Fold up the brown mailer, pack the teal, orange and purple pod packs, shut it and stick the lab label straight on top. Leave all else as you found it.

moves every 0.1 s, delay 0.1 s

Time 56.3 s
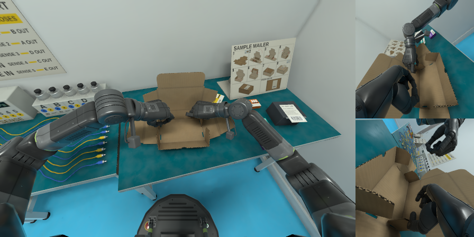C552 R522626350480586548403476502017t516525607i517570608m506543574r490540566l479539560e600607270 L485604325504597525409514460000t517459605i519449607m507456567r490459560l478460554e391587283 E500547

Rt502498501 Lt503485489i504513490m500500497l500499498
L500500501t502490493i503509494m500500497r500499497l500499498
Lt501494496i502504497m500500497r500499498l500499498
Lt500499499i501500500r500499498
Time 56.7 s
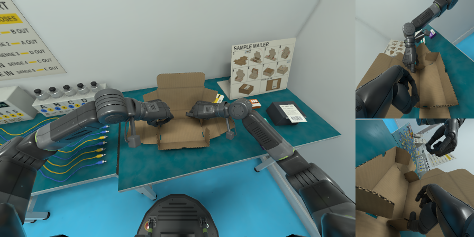C552 R522626350480586548403476502017t517524606i517570608m506543574r490540566l479539560e600607270 L485605325504597525409514460000t517459605i519449606m507456564r490457557l478458552e391587283 E500547

Lt500502500i500498501m500500498
Lt510498502i497487508m500502504r500500499l500500499
Lt531484499i497456515m499501530r500506513l501502503
Rt500498501 Lt541468490i502428505m497466560r498492549l501503527
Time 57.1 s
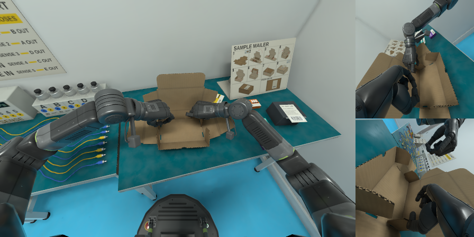C552 R522626350480586548403476502017t518524606i517570608m506543574r490540566l479539560e600607270 L485605325504597525409514460000t523459606i519441612m507457565r490457556l478458550e391587283 E500547

Lt534456478i507425483m497408548r494443563l492475552
Lt512454470i509452475m499391508r492396529l482429539
Lt494465476m501424479l480418508
Lt493480484l487448488
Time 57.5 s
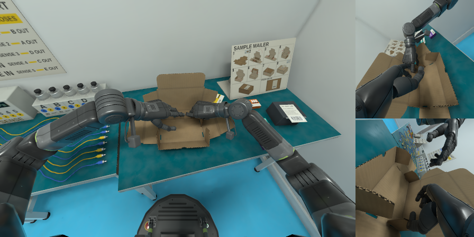C552 R522626350480586548403476502017t517524606i517570608m506543574r490540566l479539560e600607270 L485605325504597525409514460035t563410583i525359601m504361616r483384617l466415605e391587283 E500547

Lt494492495i501498497m500493492r500489491l499483489
L500501500501501500500t498498500r500493493l501494494
L497507500505506499500r500495495l501495495
L494514499509511497500t498499501l500496496
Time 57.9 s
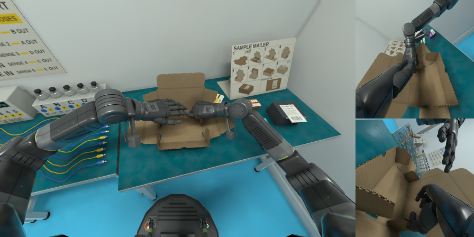C552 R522626350480586548403476502017t517524606i517570608m506543574r490540566l479539560e600607270 L485605325505596526409515461030t556397574i527356597m504347602r482357599l461379588e390587282 E500547

Rt500498501 L491518498512514496500t498499501
L491518498512515496500t501499500i500500501l500499499
L492518498512515496500l499499498
L493518498512515496500
